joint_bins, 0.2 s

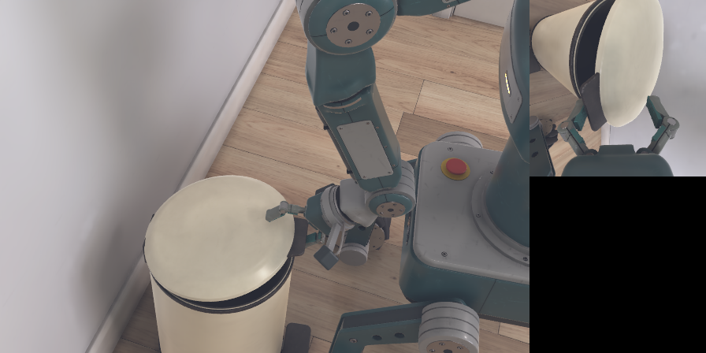R joints -20 101 103 13 -69 -82, 386 91 418, 72 4 -70, 70 3 72, 70. Camera 320 786 1390, 9 -63 -77, -98 -20 4

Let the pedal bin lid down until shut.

124 142 110 134 132 127 255
